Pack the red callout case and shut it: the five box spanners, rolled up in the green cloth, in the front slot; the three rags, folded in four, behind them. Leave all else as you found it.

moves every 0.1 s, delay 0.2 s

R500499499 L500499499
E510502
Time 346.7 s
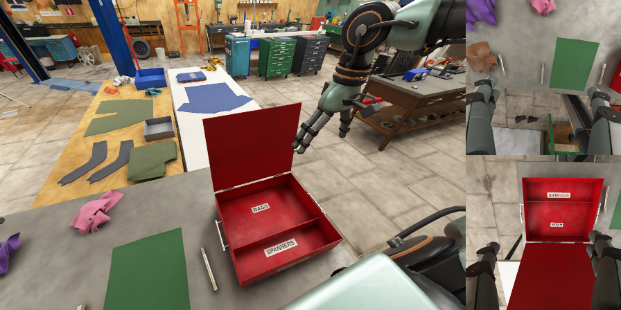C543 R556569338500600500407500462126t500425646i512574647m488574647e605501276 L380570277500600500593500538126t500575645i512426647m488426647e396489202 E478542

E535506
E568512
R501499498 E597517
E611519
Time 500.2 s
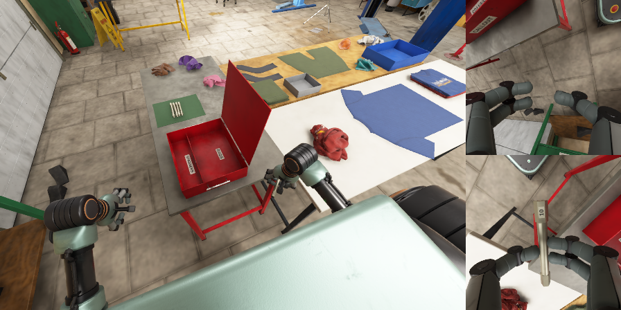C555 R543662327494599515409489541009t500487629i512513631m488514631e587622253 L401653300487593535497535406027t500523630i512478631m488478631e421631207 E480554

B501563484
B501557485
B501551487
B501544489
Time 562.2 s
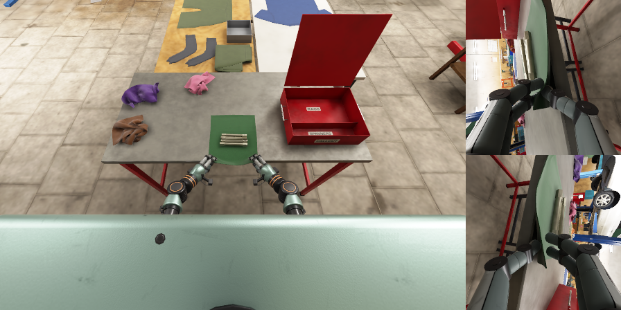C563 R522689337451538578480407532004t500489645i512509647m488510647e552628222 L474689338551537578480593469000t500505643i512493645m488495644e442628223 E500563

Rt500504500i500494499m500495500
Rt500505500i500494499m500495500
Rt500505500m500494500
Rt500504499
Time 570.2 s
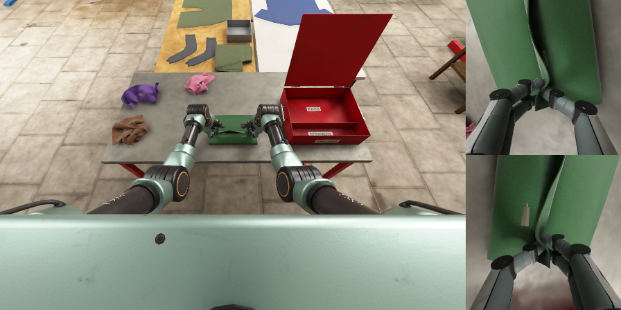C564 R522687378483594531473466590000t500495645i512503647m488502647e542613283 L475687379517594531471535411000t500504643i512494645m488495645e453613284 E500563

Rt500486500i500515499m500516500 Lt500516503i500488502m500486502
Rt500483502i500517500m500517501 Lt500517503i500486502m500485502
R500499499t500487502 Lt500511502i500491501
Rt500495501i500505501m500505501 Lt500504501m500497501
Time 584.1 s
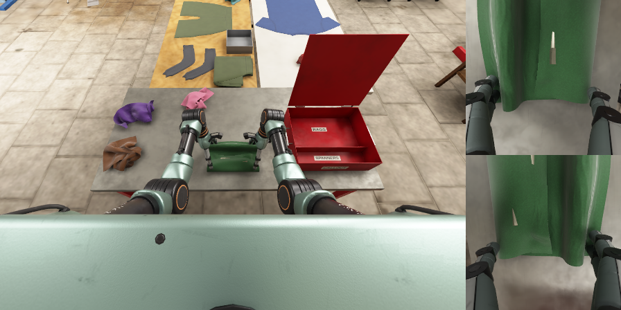C564 R523688345479597484499516599126t500427646i512573647m488573647e543618276 L473688345520597484497484401126t500574646i512427647m488426646e453618276 E500563

R500501501498500500500t500499499i500500499m500498500 L499501501t500482504i500514503m500516504
R500501501t500500498i500499498m500497499 L500501501498500500500t500473504i500521504m500523505
R500501501t500499498i500500498 L500501501t500478502i500517503m500521504
R500501502t500502499i500497499m500496500 L500502500t500485500i500512501m500517502
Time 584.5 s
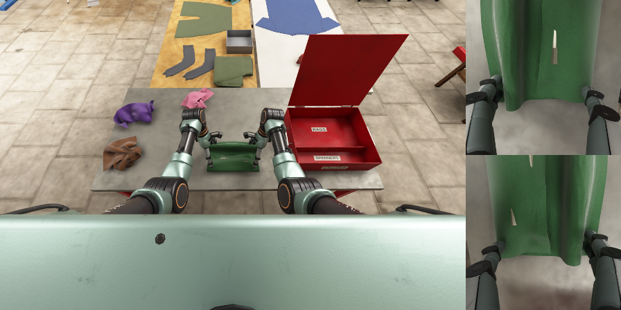C563 R523688346479596484499517599120t500432647i512568648m488570647e543617277 L473688346520597484497484401105t500559651i512438650m488435649e452617278 E500563

R500501502t500503499i500496499m500494500 L499503499t500492498i500508499m500513500
R500501501t500503499i500495500m500495500 L499503499t500493497i500507498m500511499
R500501501t500503500i500496500m500494500 L500502500t500492495i500508497m500511497
R500500501t500503500i500495500m500493501 L500501500t500522496i500485496m500486496
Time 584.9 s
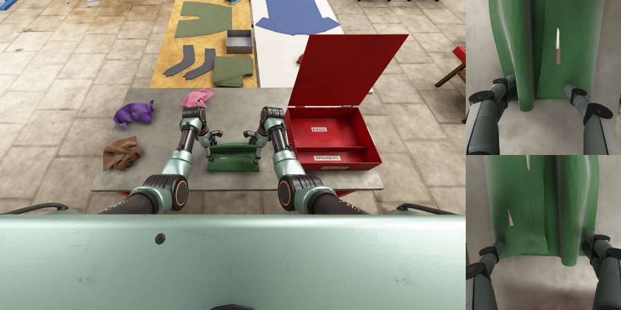C564 R523688347479596483499517599114t500434646i512564646m488566646e543617279 L473688347520597484497484401068t500539651i512455651m488452651e452617279 E500563

R500500501 L500501501t500525497m500480496
R500500501t500503500i500495500m500493501 L499500502t500507498i500502497m500496496
R500500501t500503500 L499500501t500499498i500502498m500497497
R500500501498500500500t500503500i500496500m500494500 L500500501499500499500t500501499i500498499m500495498
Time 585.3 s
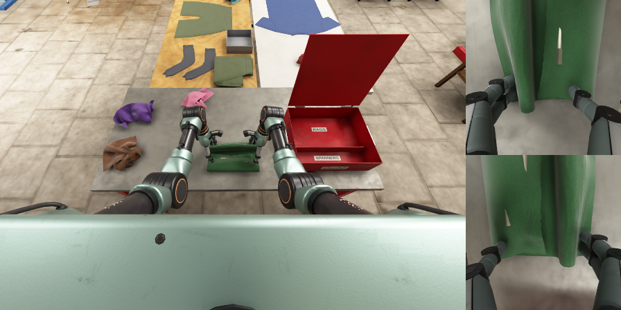C564 R523688348479596483499517599105t500438645i512559646m488561646e543616280 L473688348520596483497483402092t500555647i512446648m488445647e452616281 E500563

R500500501t500503500 L500499502m500495501
R501500501t500503500i500496500m500495500 L500499502t500502500i500498500m500501501
R501500501t500503500 L500499501
R500500501t500503500i500495500m500495500 L500500501t500497500i500503500m500506501
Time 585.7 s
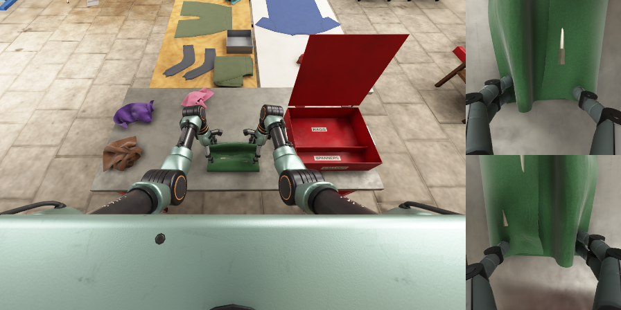C564 R523688349479596482499518598096t500442646i512555646m488556646e544615282 L473688349521596482497482402092t500554645i512447647m488444646e451615282 E500563

R500500501t500504500i500497500 L500500501t500494500i500503500
R500501501t500504500i500496500m500495501 L500500501t500496500i500503500m500505501
R500501501501500500500t500504500m500496501 L500501501t500497500i500503500m500504500
R500501501t500503500i500495500m500495501 L500501501501500500500t500490500i500509500m500510500
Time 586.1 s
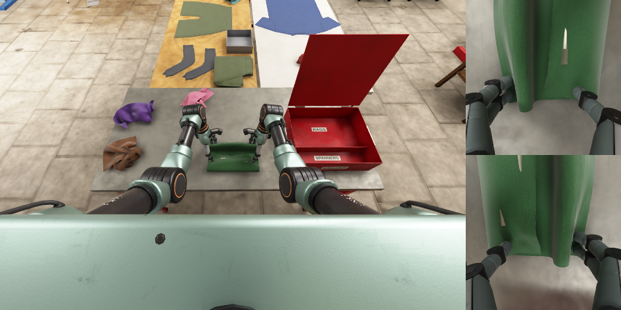C564 R523688350479596482499519598088t500446646i512551646m488551646e544614283 L473688350521596482497482402084t500550645i512449647m488449646e451614283 E500563

Rt500503500 L500501500t500499500i500504500m500504500
R500501500500501500500t500503500i500495500m500495500 L500500501t500499500i500504500m500503500
R500501501t500504500 L500500501t500501500
R500501501500500500500t500504500i500496500m500495500 L500500502501500500500t500499500i500503500m500503500
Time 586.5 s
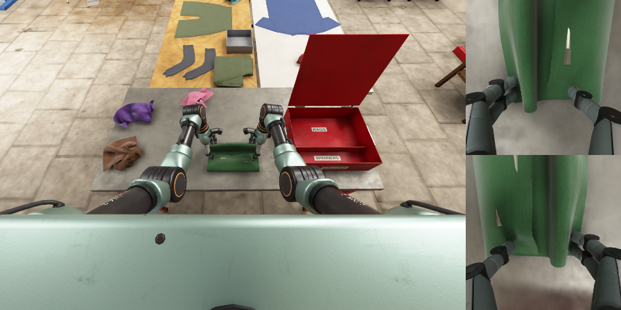C564 R523689351479596483499517599080t500450645i512546646m488547646e544614283 L473689351521596483497483401073t500545646i512455647m488456646e451614284 E500563

R500501501501500500500t500504500 Lt500497500
Rt500503500i500496500m500496500 L500500501t500497500i500504500m500504501
R500500500t500503500 L501500501t500488499i500510499m500510500
R500500501500500500500t500505500i500495500m500496500 L500501501501499500500t500495500i500505500m500504500
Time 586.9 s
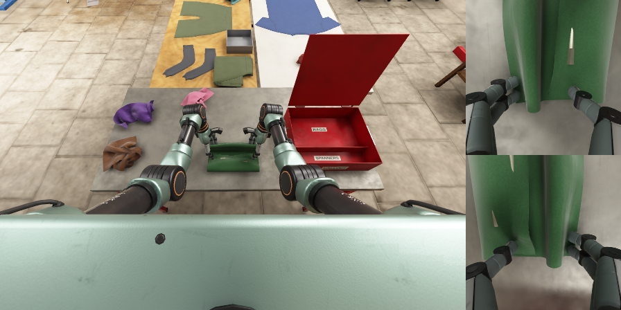C564 R523689352479597485499516599070t500454645i512542646m488542646e544613283 L473689352521596484497484401069t500544646i512458647m488459646e451613284 E500563

R500501501t500505500m500497501 L500501501m500502500
R500500501501500500500t500505500i500495500m500496501 L500500501t500494500i500506500m500506500
R500500501t500505500 L500500501501500500500t500497500i500502500m500501501
R500501501 L500500501t500492499i500506499m500505500
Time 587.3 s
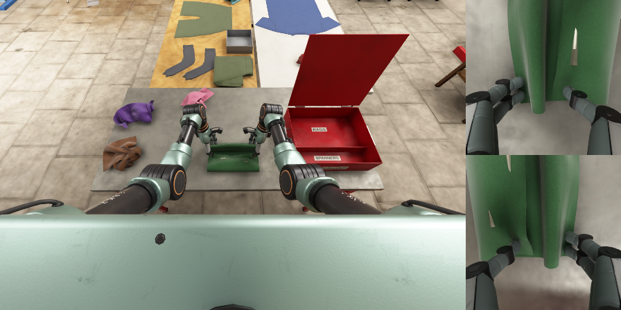C564 R523689353480597485499515599061t500459645i512537646m488537646e544613284 L473689353521597485498485401056t500538645i512464646m488465646e451613285 E500563

R500501501501500500500t500512498i500491499m500491499 L500500501t500499500i500501500m500499500
Rt500505500i500495500m500496500 L500500501501500500500t500498500i500502500m500501500
R500501500502500500500i500498500 L500500501502500500500t500498500i500502500m500502500
R500500501t500511498i500492499m500491499 L500500501503500500500m500502501
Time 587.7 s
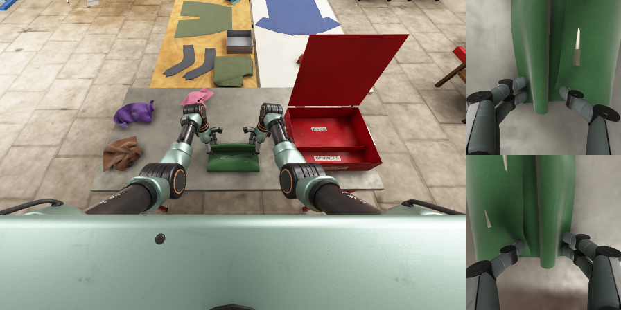C564 R523690354480597487499513599046t500468645i512531646m488531646e544613285 L473690354521597486498486401046t500532645i512468646m488470646e451612285 E500563

R500500501503501500500t500521494i500484497m500485497 L500500501503500500500t500495499i500503500m500502500
R500500501503501500500t500524492i500481495m500482495 L501500501503500500500t500489498i500509499m500507499
R499500500503500501500t500494503i500503502m500504502 L501500500503500500500t500499500i500501500m500500501
R499499501503500501500t500488505i500507503m500508503 L500500500503499500500t500494499i500505499m500506499
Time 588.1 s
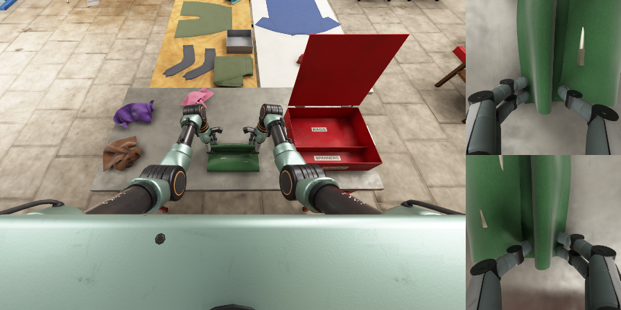C564 R523690354480597490500510600019t500483642i512520644m488519644e544614283 L473690355521597490498490400039t500528645i512471646m488473646e451614283 E500563

R500500501503500500500t500488505 L500500501503499500500t500501502i500502501m500501501
R500500501503500500500m500503501 L500500501503500500500t500496500i500504500m500503500
R500500500502500500500m500503501 Lt500502501i500501501m500499501
Lm500498501
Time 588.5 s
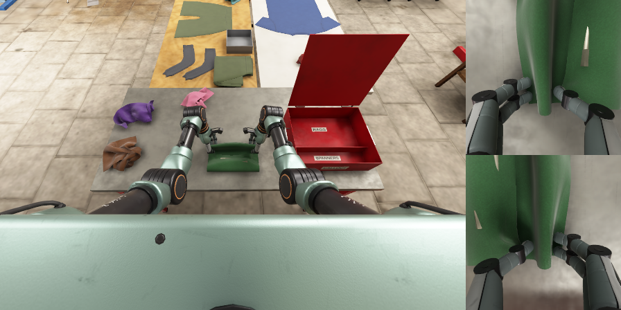C564 R523690356479598494500506600030t500476645i512523646m488522646e544615281 L473690356521598495499495400030t500523645i512476646m488477646e452615282 E500563

Rm500503502
Lm500497501
Rm500503502
Rm500502501 Lm500499501
R500500499502501501500t500505499i500497500m500498500 L500499500502499499500t500496499i500504499m500503500
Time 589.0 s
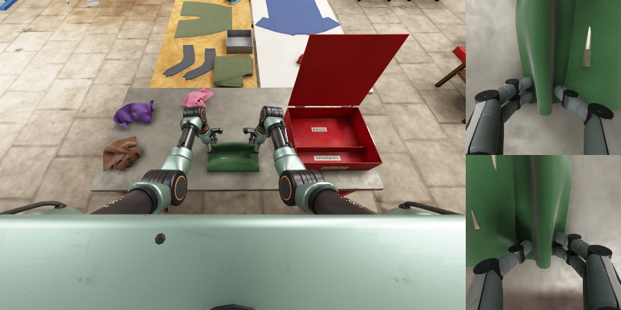C564 R523690356479598496500504600031t500475646i512523646m488522646e544615281 L473690356521598496499496400031t500525645i512476647m488477646e452615282 E500563

R500499500505501502500t500504500m500497500 L500498500505499498500t500497500i500504500
R500498500t500505499i500497499m500497499 L500498500t500496499i500504499m500503499
R500497500t500513496i500490497m500490497 L500498500t500488496i500510497m500510497
R500497501t500521491i500483494m500483494 L500497501t500479491i500516494m500517494
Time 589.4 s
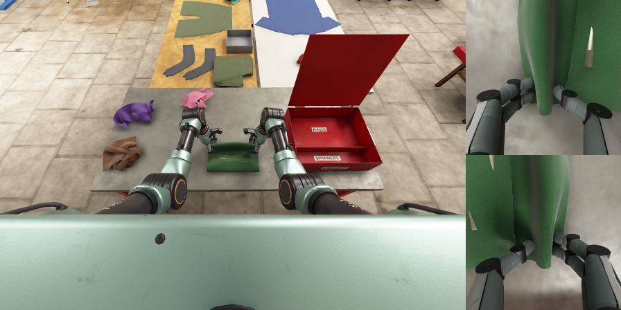C564 R523690356478597500501500600024t500479645i512521646m488520646e544617278 L473690356523597500499500400025t500522645i512480646m488480646e451617279 E500563

R500498501t500521490i500482494m500482494 L500498501t500478491i500517494m500517494
R500498501t500515493i500486495m500486495 L500498501i500513495m500513495
R500497501t500509497i500491498m500491498 L499497501t500490496i500510497m500509497
Rt500507498i500493499m500493499 Lt500492497i500508498m500508498
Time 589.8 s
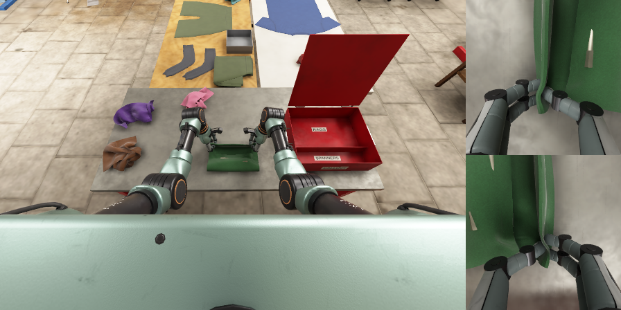C564 R523690357477597500501500600000t500495639i512508642m488507642e544616279 L473690357523597500499500400000t500505639i512492642m488492642e451616279 E500563

Rt500505499i500495499m500494499 Lt500494499i500506499m500506499
Rt500503499i500496499m500496499 L500499499t500496499i500505499m500505499
Rt500501501i500499500m500499500 Lt500498501i500503500m500503500
Rt500499502i500500501m500500501 Lt500501501i500501500m500501500
Rt500498502i500501501m500501501 L500499499t500502502i500500501m500500501
Rt500501500i500498500m500498500 Lt500499500i500502499m500502499
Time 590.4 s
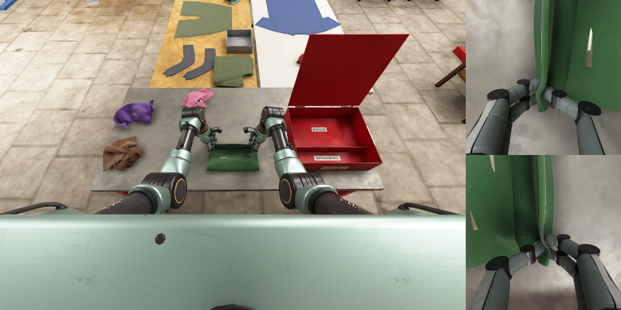C564 R523689357478597500501500600000t500494642i512508644m488507645e544616279 L473689358522597500500500400000t500506642i512492644m488492644e451616280 E500563

Rt500510496i500491497m500491497 Lt500491496i500509497m500509497
Rt500518490i500485493m500485493 Lt500482490i500515493m500515493
Rt500519489i500484493m500484492 Lm500515493
Lt500482490i500515493m500515493
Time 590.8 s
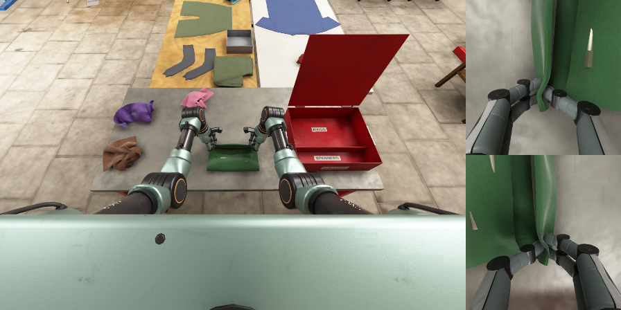C564 R523689357478597500501500600000t500494643i512507645m488506645e544616279 L473689358523597500499500400000t500506642i512494645m488493645e451616280 E500563

hold
Rm500484492
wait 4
R501499499
hold
hold
R500498499
R500495498501500502500 L500496498502500498500
R500492497503499504500 L500492498503501496500
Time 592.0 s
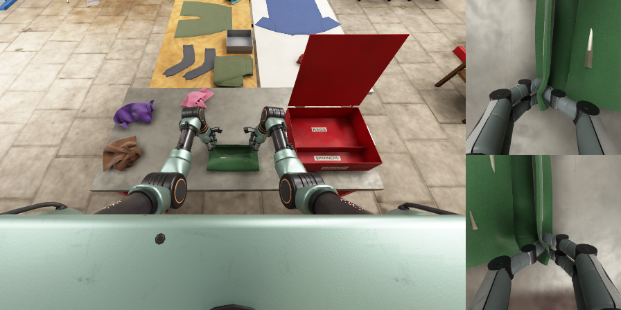C564 R523689357478597500501500600000t500494643i512507645m488506645e544616279 L473689358523597500500500400000t500506642i512494645m488494645e451616280 E500563

R501489496505499505500 L500489496504501495500
R500487494506499505500 L500487494506501495500
R500487493506498505500 L500487492507502495500
R500487492507498505500 L499487491507502495500
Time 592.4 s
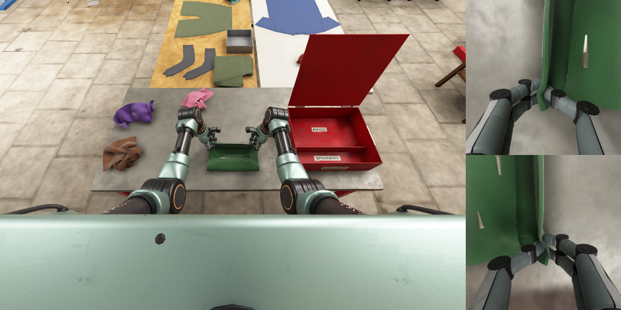C564 R523685356471596506500494600000t500494643i512507645m488505645e545620273 L473685357529596506498507400000t500506642i512494645m488494645e450620274 E500563

R501487491508498505500 L499487490507502495500
R501487489507498504500 L500487490507502495500
R501489488507498503500 L500489489507502496500
R500491488508498503500 L499491488507502498500
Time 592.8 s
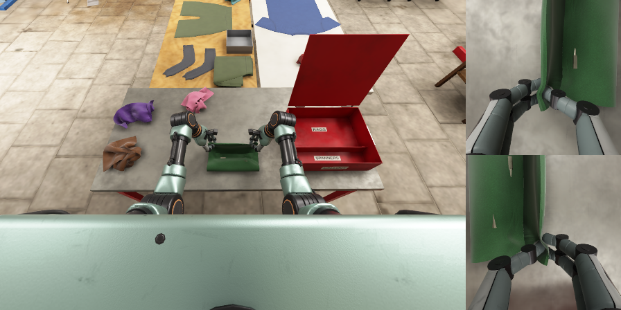C564 R523680353464592515497483599000t500494643i512507645m488505645e546624264 L473680353536592515496517402000t500506642i512494645m488494645e449624265 E500563

R500492487508498502500 L499492486508502498500
R500492485508498502500 L500493485509502498500
R500494484509498502500 L499494484509502498500
R501496484509498502500 L500495484509502498500
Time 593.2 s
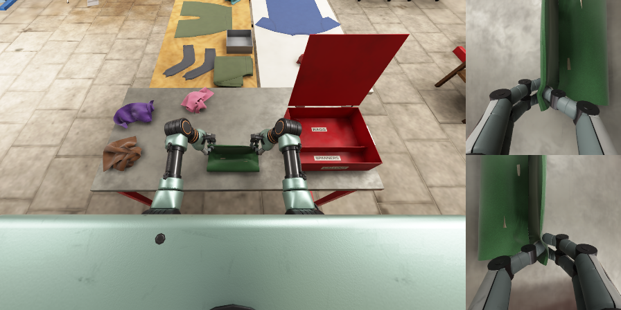C564 R523676348461589525495471596000t500494643i512507645m488505645e546627253 L473677348540588525494529405000t500506642i512494645m488494645e449627254 E500563

R501498485508498502500 L500498484508502499500
R500499485508498501500 L500500485508502499500
R500501485509498500500 L500502486509502499500
R500503485509498500500 L499503485509502500500
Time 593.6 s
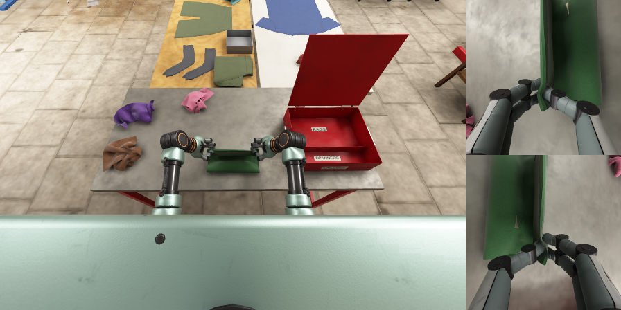C564 R523675342458584535493459591000t500494643i512507645m488505645e546629242 L473676342542584534492541409000t500506642i512494645m488494645e449629243 E500563

R500504485509498500500 L500504485509502500500
R500505486509498500500 L500505486509502500500
R500506487509498500500 L500506486508502500500
R500507487508498499500 L500506487508503501500
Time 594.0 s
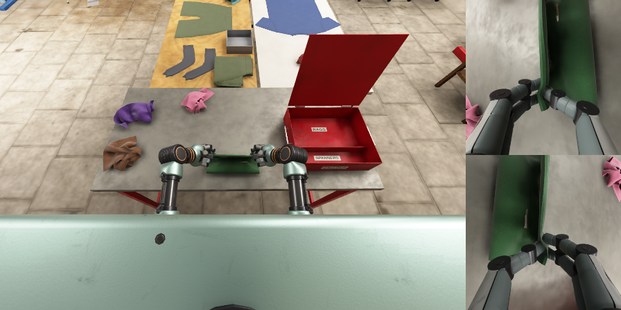C563 R523677336457579544491447584000t500494643i512507645m488505645e546629231 L473678337544578544490553416000t500506642i512494645m488494645e449629231 E500563

R501507487508497499500 L500507487508503501500
R500507487508497499500 L499508487508503502500
R500508488507497498500 L499508489508503502500
R500507490506498498500 L500507490507502502500
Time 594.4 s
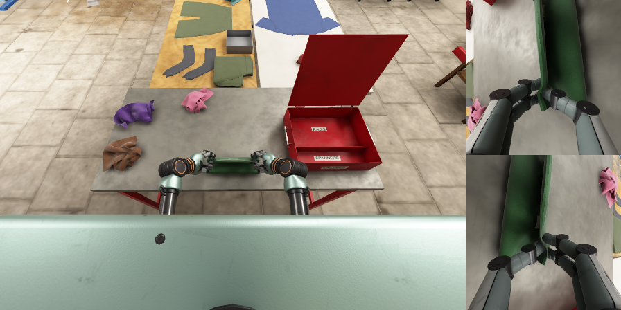C563 R523681331456573552487438577000t500494643i512507645m488505645e546627222 L473681332544574551485562423000t500506642i512494645m488494645e448627223 E500563

R500505492505498498500 L500505492505501502500
R500504494504498499500 L500504494503501501500
hold
hold
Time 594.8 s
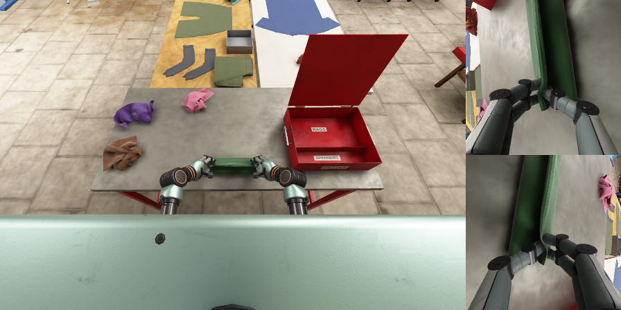C563 R523683328456570556482432571000t500494643i512507645m488505645e546626218 L473683329544570556482568429000t500506642i512494645m488493645e448626218 E500563

hold
hold
hold
hold
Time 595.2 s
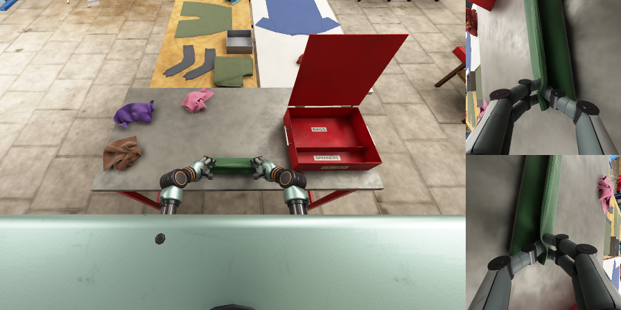C563 R523683328456570556482432571000t500494643i512507645m488505645e546626217 L473684329544570556482568429000t500506642i512494645m488494645e448626218 E500563

hold
R500498499 L500498499
R500497499t500512493i500490495m500490495 L500497499t500488494i500510495m500510495
R500496499t500499499i500501499m500502499 L500496499t500501499i500498499m500499499
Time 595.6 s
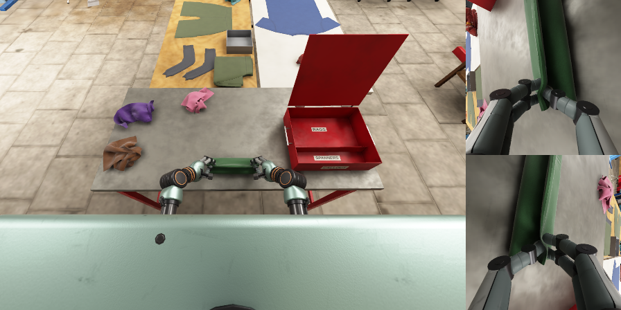C563 R523683328456570556482432571000t500494643i512507645m488505645e546626218 L473684329544570556482568429000t500506642i512494645m488494645e448626218 E500563

R500496499t500488502i500510501m500511501 L500495499t500512503i500490502m500490502
R500496499t500486503i500512502m500513502 L500496499t500514503i500488502m500488502
R500496499t500488503m500511502 L500497499t500512503i500490502
Rt500495501i500504501m500505501 Lt500505501i500495501m500495501
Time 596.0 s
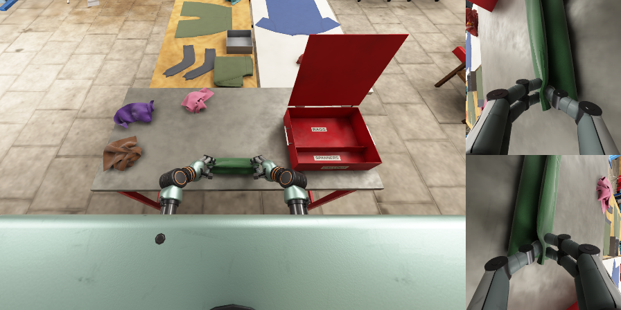C563 R523682328456570556482432571011t500485644i512514646m488513646e546626217 L473682329544571556482568429011t500515645i512486646m488486646e449626218 E500563

Lm500499500
hold
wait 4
R501496498t500498500i500503500m500503500 L499495498t500503500i500497500m500497500
R502492495 L498491496
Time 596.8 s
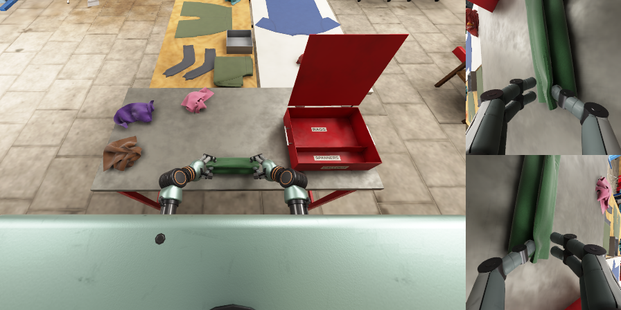C563 R523682328456570556482432571020t500480645i512518647m488518647e546626217 L473682329544570556482568429020t500520646i512482647m488482647e449626218 E500563

R504487493t500498500 L497488493t500502500
R505484492 L495484491
R506484492 L494484491
R507484493 L493484493
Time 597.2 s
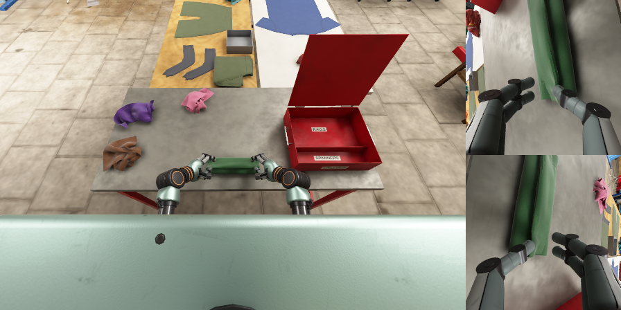C563 R524677326456570556482432571025t500478645i512521647m488521647e547626214 L472677326544571556482568429026t500522646i512479647m488479647e448625215 E500563

R509485493 L491485494
R510486494 L490486494
R510487495 L490487495
R509489496 L491489496
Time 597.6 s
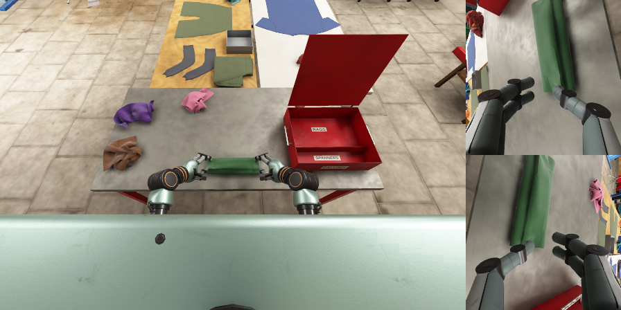C563 R528670323456570556482432571026t500478645i512521647m488521647e551625211 L468671324544570556482568429026t500522646i512479647m488479647e444625212 E500563

R507491497 L492491497
R505494498 L494494498
R503497498
L499499499
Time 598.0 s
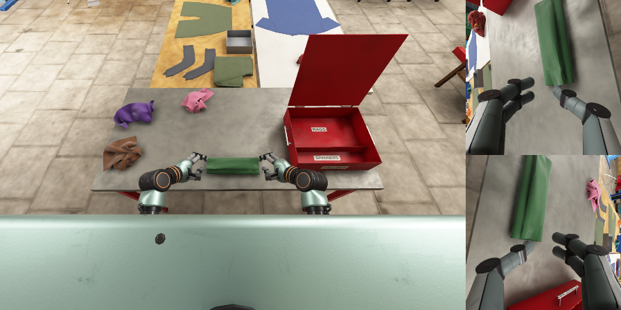C563 R531667322456570556482432571026t500478645i512521647m488521647e556625210 L464667323544570556482568429026t500522646i512479647m488479647e438625211 E500563

R500499500
hold
hold
hold
L500500500
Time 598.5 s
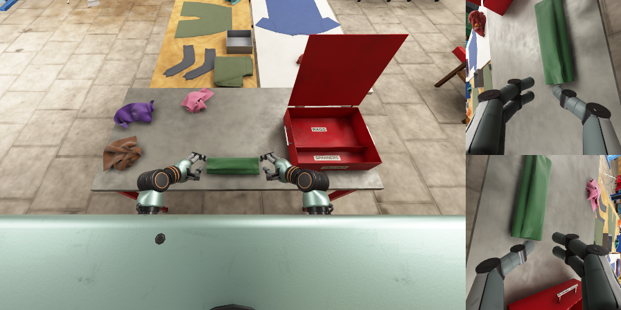C563 R532667322456570556482432571026t500478645i512521647m488521647e557625210 L464667322544570556482568429026t500522646i512479647m488479647e438625210 E500563

R500500500
hold
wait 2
R499500499499500500500t500492500i500508500m500508500 L501500499500501500500t500508500i500492500m500492500
R498501498498499499500t500483500i500517500m500517500 L502501499499502500500t500516500i500484500m500483500
